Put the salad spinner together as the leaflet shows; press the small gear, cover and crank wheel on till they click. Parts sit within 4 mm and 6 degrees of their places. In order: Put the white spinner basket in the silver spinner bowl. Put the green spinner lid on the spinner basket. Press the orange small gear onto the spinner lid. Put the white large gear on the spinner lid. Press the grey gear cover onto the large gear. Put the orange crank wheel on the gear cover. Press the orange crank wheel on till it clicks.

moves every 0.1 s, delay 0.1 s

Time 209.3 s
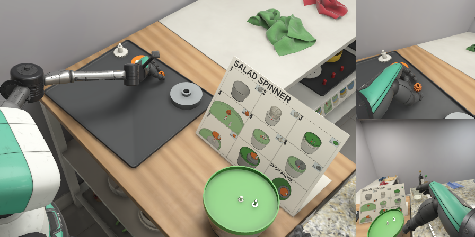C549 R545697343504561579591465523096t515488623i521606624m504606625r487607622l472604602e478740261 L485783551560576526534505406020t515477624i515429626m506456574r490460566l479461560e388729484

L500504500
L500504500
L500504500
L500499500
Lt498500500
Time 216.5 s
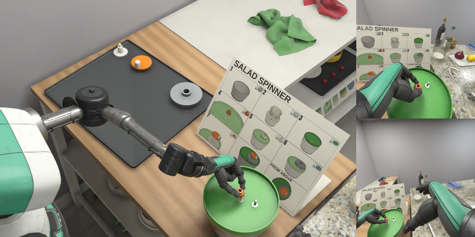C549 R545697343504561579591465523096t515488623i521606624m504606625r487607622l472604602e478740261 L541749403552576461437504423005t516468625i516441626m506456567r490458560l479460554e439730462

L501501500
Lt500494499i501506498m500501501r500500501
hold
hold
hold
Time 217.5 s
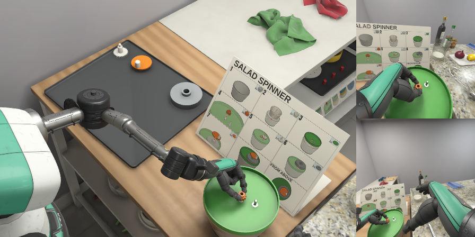C549 R545697343504561579591465523096t515488623i521606624m504606625r487607622l472604602e478740261 L542751403553576461437504422005t516468625i516442626m506457568r490458561l479460554e440731460

L500505500
L500505500
L500505500
L499505500
L499505500
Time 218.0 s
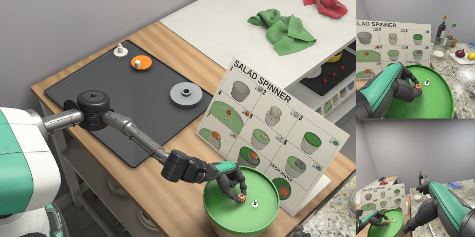C549 R545697343504561579591465523096t515488623i521606624m504606625r487607622l472604602e479740261 L542754403553576461437504422005t516468625i516442626m506457568r490458561l479460554e439733460

L499506500
L500499500
Lt498494498
hold
hold
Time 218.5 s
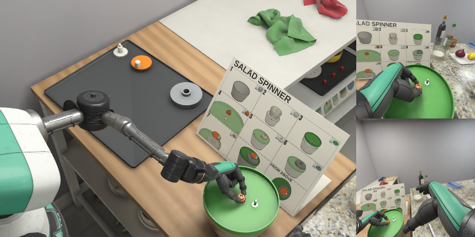C549 R545697343504561579591465523096t515488623i521606624m504606625r487607622l472604602e478740261 L542754403553576461437504422004t515468625i516442626m506456568r490458561l479460554e439733460

hold
hold
L500504500
L500507500
L499510500
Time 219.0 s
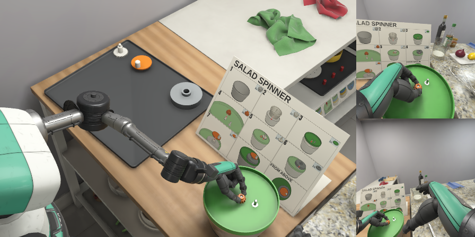C549 R545697343504561579591465523096t515488623i521606624m504606625r487607622l472604602e478740261 L542754402553575461437504422004t516468625i516441626m506456568r490458561l479460554e439733460

L499512501i501507498m500500499
L500514500t498493498r500500499
L501515500i501509497m500499498r500500498l500499499
Lt498492498i501510497m500499498
Lr500499498l500499499
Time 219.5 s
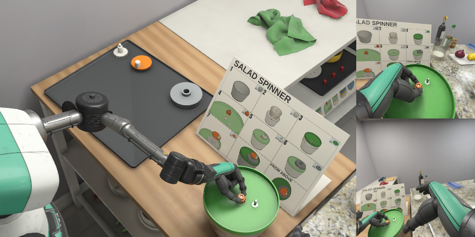C549 R544697343504561579591465523096t515488623i521606624m504606625r487607622l472604602e478740261 L542755403554574461437505422004t518467624i516441626m506456567r490458559l479459554e439734460

L501514500501500503500m500500498l500500499
hold
hold
L500511500t498494499i500507498
L500507500500500502500t499498499i500502499
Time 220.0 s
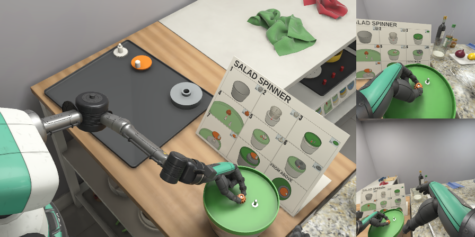C549 R544697343504561579591465523096t515488623i521606624m504606625r487607622l472604602e478740261 L542755403554575461437505422005t519468624i517441626m506455565r490457558l478459553e439734460

L500503500500500501500t500501500i500499500
L500500500501500500500t500501500i500499500
L500499500t500502500i500498500
L500497500500500500500t500503500i500497500m500500501
L500490500t499506500i499492500m500500502r500501501l500500501
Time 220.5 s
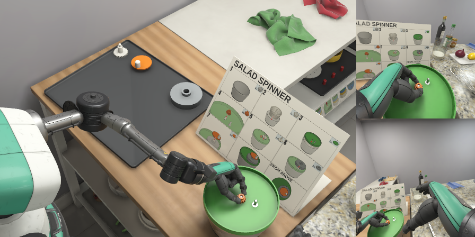C549 R545697343504561579591465523096t515488623i521606624m504606625r487607622l472604602e479740261 L542755403553575462437506423008t519470624i517439626m506456565r490457558l478459553e439734460

L499482501t498503500i499495500m500501504r500500502e501490503
L494478509500498499500t498507500i499493500m500501505r500499504l500500502e497488508
L487481519500495500500t497504500i499495500m500500505r500500504l501502503
L479489533500492500500m500500505r500501502l501502503
L473498541500491500500m500500502r499500502l501501503
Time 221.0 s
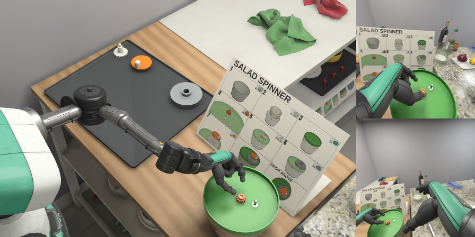C549 R545697343504561579591465523096t515488623i521606624m504606625r487607622l472604602e479740261 L538746408556575464441506420020t516477624i515430626m507456571r490458562l479460556e437730463

L470503546500490500500m500500502r499500502l500500502e467501525
L470504547500489500500r500500502l500500502e466498524
L470504547500489500500l500500502e464498522
L470504546500489500500r500501501e463498519
L470503547500489500500e463496517
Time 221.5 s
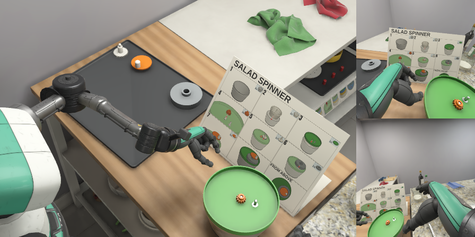C549 R545697343504561579591465523096t515488623i521606624m504606625r487607622l472604602e479740261 L523748432562575475457506410021t515478624i515429626m507456574r490458565l479461559e421731475

L470504547500489501500e462495515
L470504547500489501500r500501501e462494513
L471503546500489500500e461492511
L471504546500489500500e461491509
L471503546500489500500e463489506
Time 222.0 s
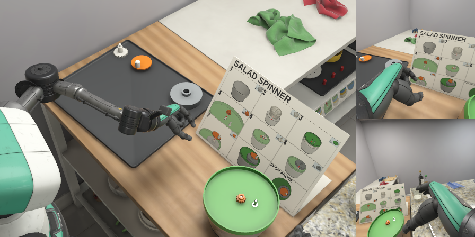C549 R545697343504561579591465523096t515488623i521606624m504606625r487607622l472604602e479740261 L508750457565575488475506403021t515478624i515429626m507456574r490460566l479461560e400728483

L470503546500489500500
L470503546500488500500
L470503547500488500500
L471503547500489500500
L470503546500489500500
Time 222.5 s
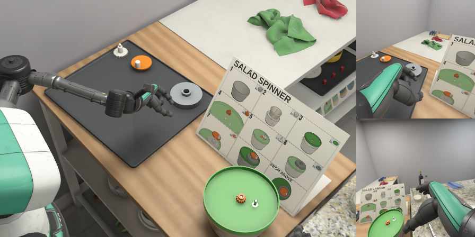C549 R545697343504561579591465523096t515488623i521606624m504606625r487607622l472604602e479740261 L493751482567574501495506400021t515478624i515429626m507456574r490460566l479461560e381722485

L470503546500489500500
L471503546500489500500
L471503547500489500500
L471503546500489500500
L470503547500488500500
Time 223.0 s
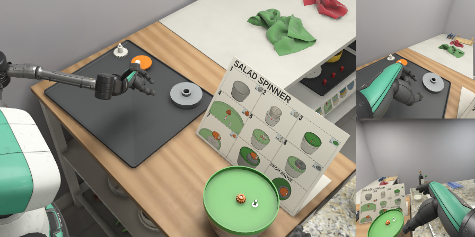C549 R545697343504561579591465523096t515488623i521606624m504606625r487607622l472604602e479740261 L478753506565574514514506401021t515478624i515429626m507456574r490460566l479461560e366714482

L470503546500488500500
L471503546500489500500
L471503546500489500500
L471503546500489500500
L471502546500489500500
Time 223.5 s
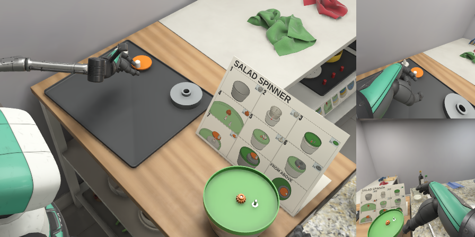C549 R545697343504561579591465523096t515488623i521606624m504606625r487607622l472604602e479740261 L463755531562574526534505406021t515478624i515429626m507456574r490460566l479461560e359709480

L470502546500489500500
L471503546500489500500
L471504546500489500500
L472504546501489500500
L473506546501490500500
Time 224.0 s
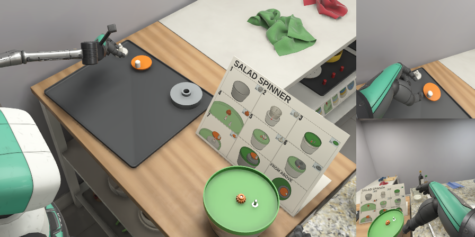C549 R545697343504561579591465523096t515488623i521606624m504606625r487607622l472604602e478740261 L447757556556574537551504414021t515478624i515429626m507456574r490460566l479461560e357708479

L476511545500489500500
L481517542500488500500
L491523530501488501500
L500525518501490501500
L504518507501494500500
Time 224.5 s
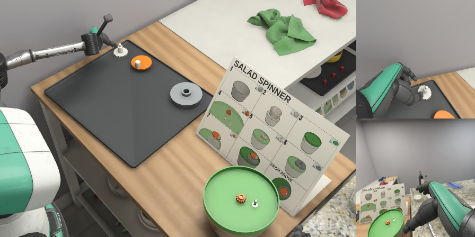C549 R545697343504561579591465523096t515488623i521606624m504606625r487607622l472604602e478740261 L438765576547575547567505426021t515478624i515429626m507456574r490460566l479461560e365715482

hold
L500500499500499500500
hold
hold
hold
